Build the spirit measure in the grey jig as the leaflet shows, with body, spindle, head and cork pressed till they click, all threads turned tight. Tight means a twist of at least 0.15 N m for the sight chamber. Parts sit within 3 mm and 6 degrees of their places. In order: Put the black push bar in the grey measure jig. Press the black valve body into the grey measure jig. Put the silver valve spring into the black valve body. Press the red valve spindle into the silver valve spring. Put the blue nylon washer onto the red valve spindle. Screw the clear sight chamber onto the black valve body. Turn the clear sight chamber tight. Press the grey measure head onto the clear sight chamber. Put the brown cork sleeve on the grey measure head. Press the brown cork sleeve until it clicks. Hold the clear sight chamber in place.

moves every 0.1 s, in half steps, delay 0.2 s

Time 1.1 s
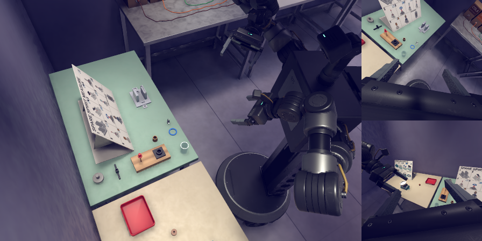C556 R562667433451529418413495550110e582660548 L567690393452573548556484581110e592649300

hold
R500496500 L500496500
R500486500e500488500 L500486500e500488500
R500474500e500474500 L500474500e500474500
R502460501e500460500 L500460500e500460500
R503450499e500452500 L501450498e502454501
R500442500e501448498 L500442500e503450499
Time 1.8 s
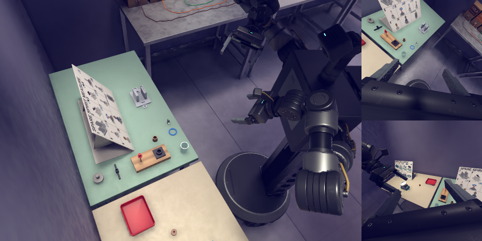C556 R562664433451529418413495550110e582657548 L567687393452573548556484581110e592646300

R500448500e501450498 L502448501e502452501
R500454500e500454500 L502454501e500454500
R500456500e500456500 L500458500e500456500
R500454500e500454500 L500454500e501456498
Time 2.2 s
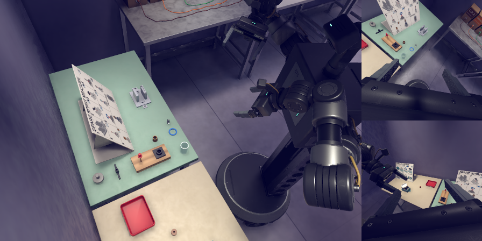C556 R562653433451529418414495550110e582648548 L567677393451573548556484581110e593637300

R500458500e500456500 L500458500e500456500
R501458498e500456500 L501456498e500456500
R500456500e500456500 L500456500e500456500
R500456500e500456500 L500456500e500456500
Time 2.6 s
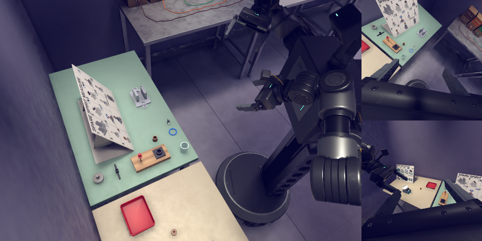C556 R562645433451529418413495550110e582639548 L567668393452573548556484581110e593628300

R502456501e500456500 L500456500e500456500
R502456501e500456500 L500456500e500456500
R500456500e500456500 L500456500e500456500
R500456500e500456500 L500456500e500456500
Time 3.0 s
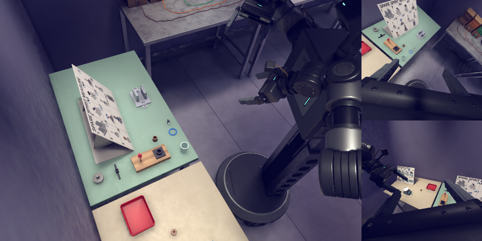C556 R562636433451529418414495550110e582630548 L567659393452573548556484581110e593619300

R500462500e497458501 L500462500e497458501
R500472500e497464501 L500472500e496464500
R500486500
L500496500
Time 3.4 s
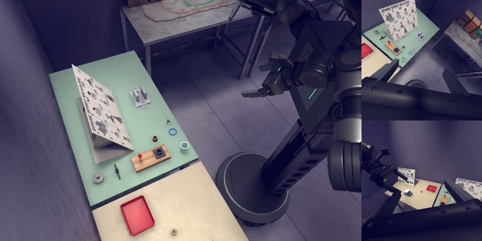C556 R562627433451529418413495550110e582621548 L567650393451573548556484581110e593610300

hold
hold
hold
hold
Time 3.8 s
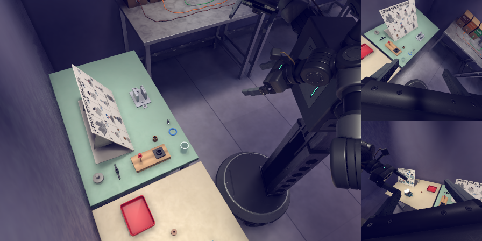C556 R562626433451529418414495550110e582619548 L567649393452573548556484581110e592608300

B506500494
B518500482
B534499466
L485504505 B547498453
R478506507 B557497444
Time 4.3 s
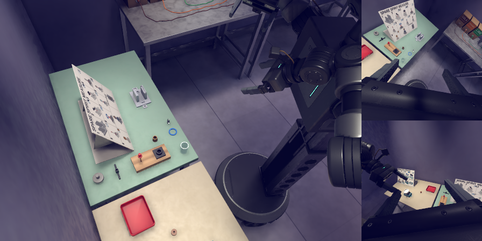C556 R562625434449529419415494552110e581619549 L566648394452573549558484580110e587608301

B561497441
B560497441
B554497446
B545498454
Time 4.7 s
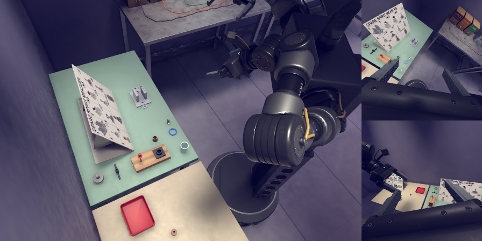C556 R540626451437529428423495564110e580619561 L538649411461573556569484570110e547608315

B532499468
B517499484
R505498492 L507498493 B505500498
R509496489 B500500510
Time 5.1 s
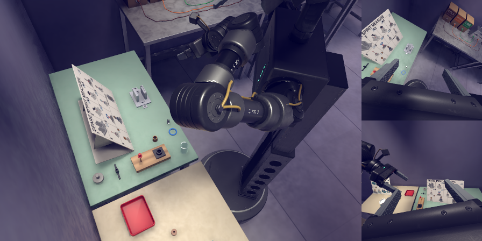C556 R526626468429529436432495574110e580619571 L518649429468573560578484560110e515608332

B500500518
B501500526
L496500500 B501500535
B502500542
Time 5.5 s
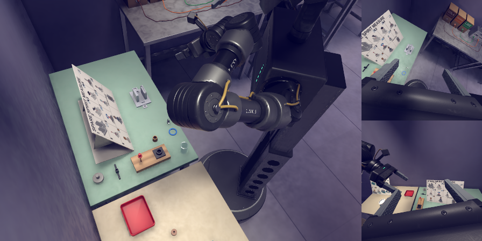C556 R525625466429529435431494572110e576619571 L518649426467573560577484562110e515608331

B502500549
R502498494 L500500496 B502500557
B502500564
B503500568
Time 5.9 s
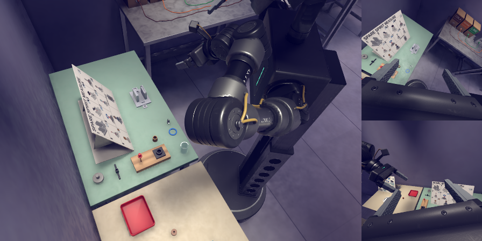C556 R519626456437529428423495564110e559619565 L517649415461573556570484570110e527608319

B503500574
B503500578
L500500500 B504500581
B504500584
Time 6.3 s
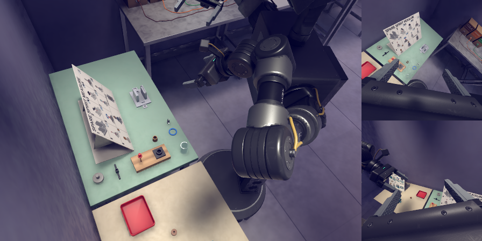C556 R516626435453529417412494548110e532619550 L521649395450573547555484582110e549608303

B504500587
B503500587
B504500587
B504500587
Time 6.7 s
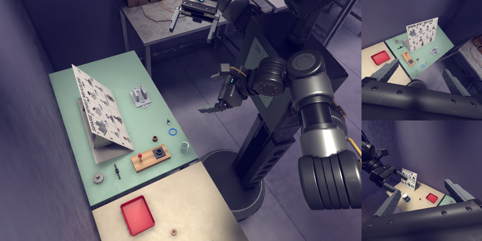C556 R515626410474529408403495526110e504619526 L530649373441573534533484593110e579608290

B504500585
B503500582
B503500579
B503500574
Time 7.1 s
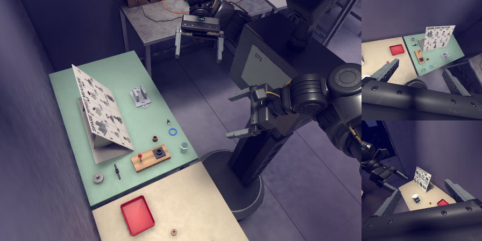C556 R521626385498529404400495501110e481619494 L545649352434573518509484598110e613608284

B503500571
B503500565
B503500558
B502500552
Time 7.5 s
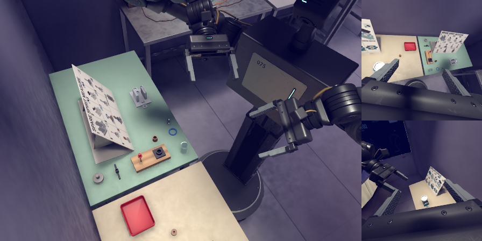C556 R532626365518529406402495479110e469619463 L562649338432573503488484598110e643608286

L497500501 B502500545
B502500535
R498500503 B502500528
L498500503 B501500520
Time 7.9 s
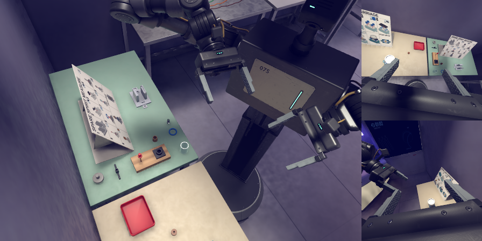C556 R541626352532529410407495465110e464619440 L576649330432573493473484595110e663608292

B500500511
L496498502
hold
hold
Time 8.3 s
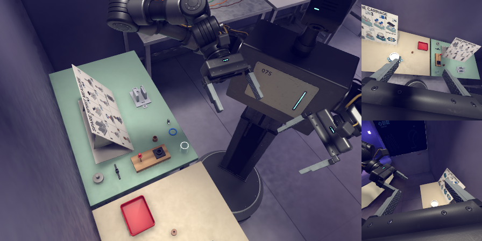C556 R546626347538529412409495459110e463619430 L581649328433573489467484593110e671608295

hold
R500500500
hold
hold
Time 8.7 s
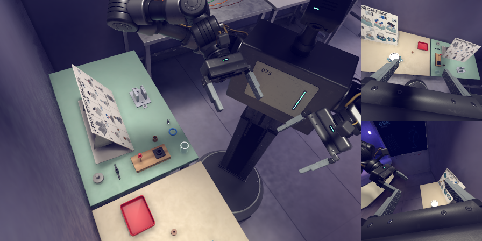C556 R546626348538529412409495459110e463619430 L581649328433573489467484593110e671608295

hold
R490512493503504502460
R478526483508510503460
R458548466514520504460
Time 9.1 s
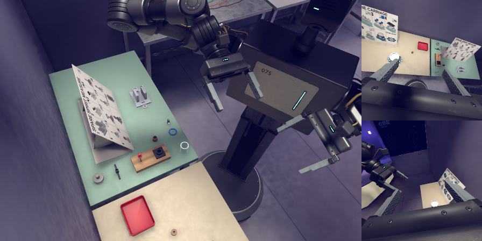C556 R545626348538529412409495459110e463619430 L581649328433573489467484593110e671608295

R443566451520526506460
R432580444524530506461
R425584442526534505500
R423588443526536505500e514494457
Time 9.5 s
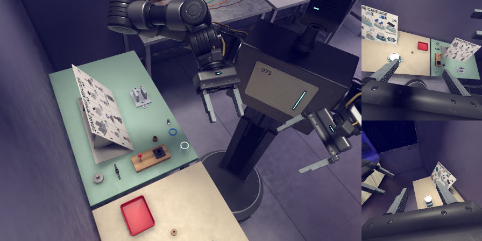C556 R537636341525540412404495471061e464619426 L581649328433573489467484593110e671608295

R424586444527534503500e519484463
R425584447525534502500e522478466
R425584454526534500500e521484464
R424586474527536499500e518484471
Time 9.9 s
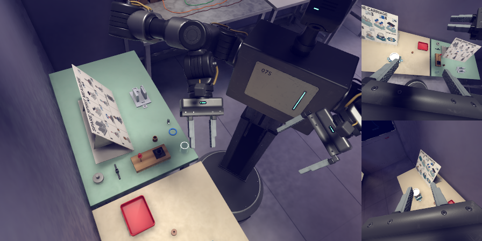C556 R522653329504556417400496493044e467619418 L581649328433573489467484593110e671608295

R421586497527536496500e512490482
R420582524525534495500e506488502
R421582544525534495500e494498513
R421582556526534493500e494500517
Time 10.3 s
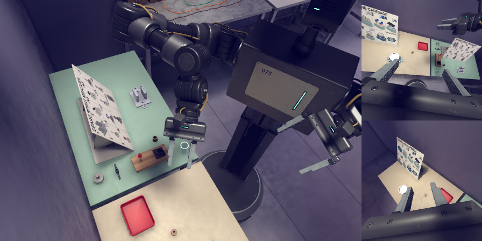C556 R507670324487570429401497516044e470616413 L581649328433573489467484593110e671608295

R421584559525534490500e491506518
R421584556524534489500e485516519
R423584557524534489500
R424582555525532487500
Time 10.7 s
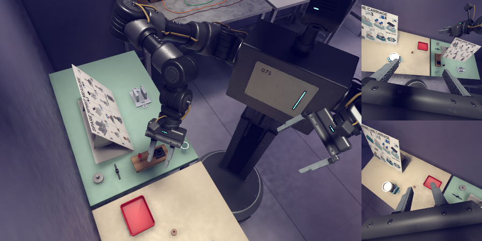C556 R491687335477581447407498537044e469617416 L581649328433573489467484593110e671608295

R424584558523532486500
R425584556521534485500
R427582558520534484500
R428580556519532481500e480542523
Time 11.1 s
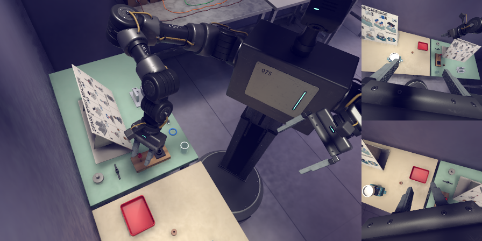C556 R476704346475591466418498557044e464624419 L581649328433573489467484593110e671608295

R428582556517532480500
R429580554517532480500
R429580554516532479500
R429578554514532478500
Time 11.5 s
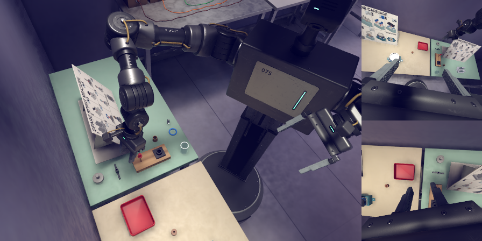C556 R461720357481597484433499574044e460633423 L581649328433573489467484593110e671608295

R432580554513532480500
R442582546509528482500
R453590536507522485500
R468602524505514489500
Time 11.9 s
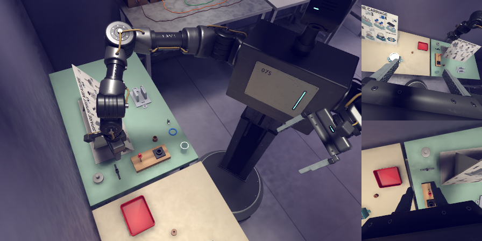C556 R447736367494600497450500587044e457644426 L581649328433573489467484593110e671608295

R483608511503508495500
R496612502
R501604498
R503582499
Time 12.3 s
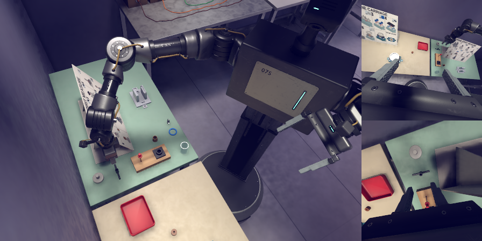C556 R441757372501600501459500591044e457656423 L581649328433573489467484593110e671608295

R501552498
R500524500
hold
hold
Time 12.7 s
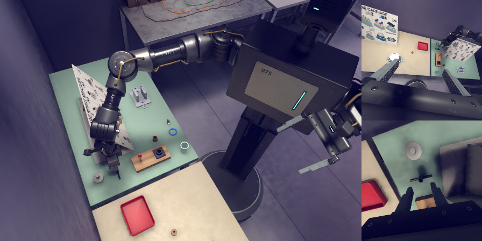C556 R441772371500600500459500591044e458666419 L581649328433573489467484593110e671608295

hold
hold
R502512497500498500500
R505526496
R505546496500496500500
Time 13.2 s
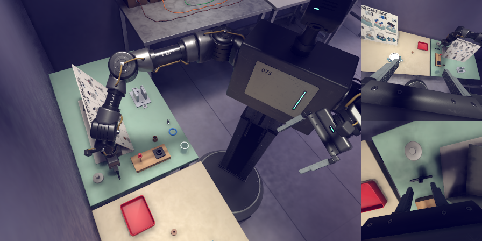C556 R441772371500600500459500591044e458667419 L581649328433573489467484593110e671608295

R502558497
R501560498
R501550498
R500534500499500502500
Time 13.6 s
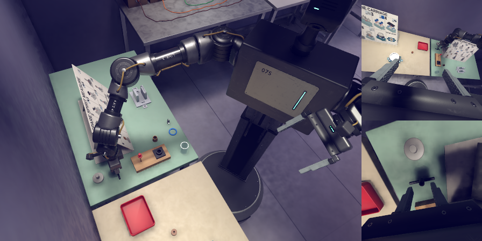C556 R442780371500600500457500590044e460673416 L581649328433573489467484593110e671608295

R500520500
hold
R500502500
hold
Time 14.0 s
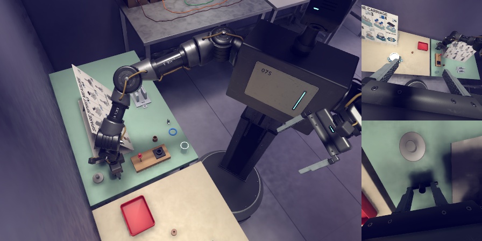C556 R442788371500600500457500590044e462678414 L581649328433573489467484593110e671608295

hold
R500498500500500500460
R500498500500500500460
R500500500500500500460
R500500500500500500463
hold
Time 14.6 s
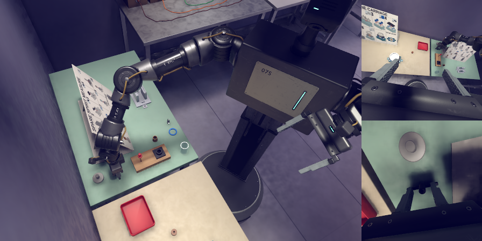C556 R442788371500600500457500590037e462678414 L581649328433573489467484593110e671608295

hold
R500492500
R500476500
R500450500
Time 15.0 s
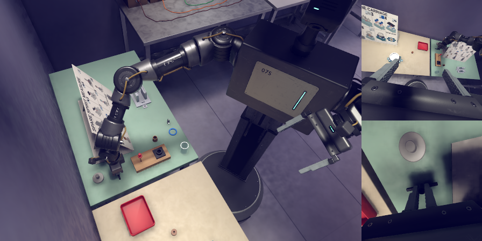C556 R442788370500600500457500590015e462678414 L581649328433573489467484593110e671608295

R502420501e481440521
R502398501e481424526
R502386501
R502382501
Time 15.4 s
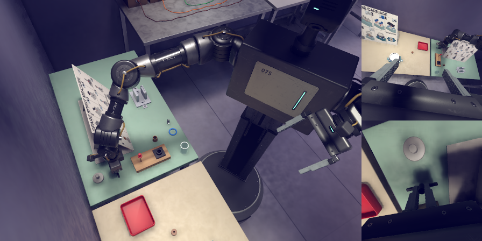C556 R442779370499600500457500590015e460672417 L581649328433573489467484593110e671608295

R502382501
R502382501
R502382501501498498500
R500382500501490498500
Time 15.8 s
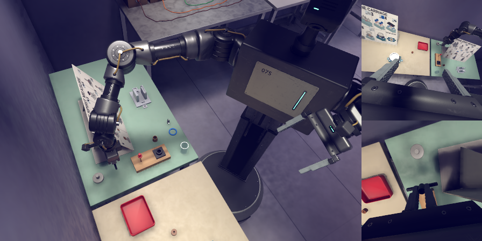C556 R442756370499600499457500590015e457657423 L581649328433573489467484593110e671608295

R497382501501482498500
R497384498501474498500e511422505
R496388500500468500500e516414501
R496406500502470501500
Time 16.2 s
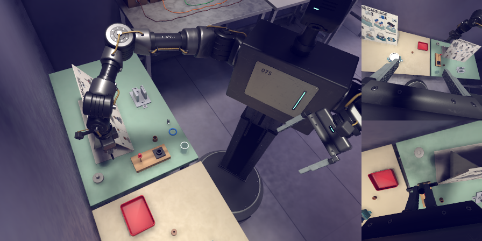C556 R442733371500600499452501588015e457644427 L581649328433573489467484593110e671608295

R497430501502476501500
R499462502500486500500
R499484502500494500500
R497498501
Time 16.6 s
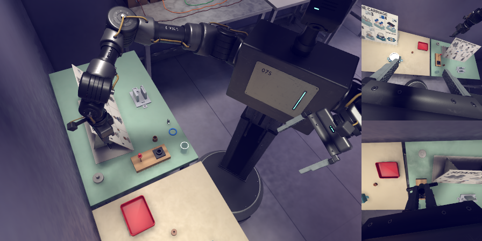C556 R441714371499600499436500576015e460631428 L581649328433573489467484593110e671608295

hold
hold
hold
B497500493
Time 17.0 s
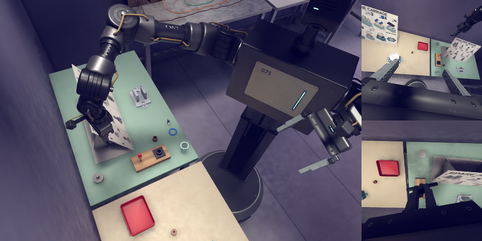C556 R441712371499600499433500575015e460630428 L581649328433573489467484593110e671608295

B492500479
R500500504 B485500463
L498498511 B480501449
R500498512 B475501438
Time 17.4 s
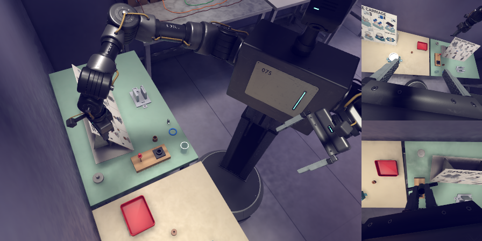C556 R441712375499600500435500576015e461630432 L579649329432573490469484594110e669608295

R501498510 B472502429
R501498506 B470502426
B469502422
L502500497 B470502426
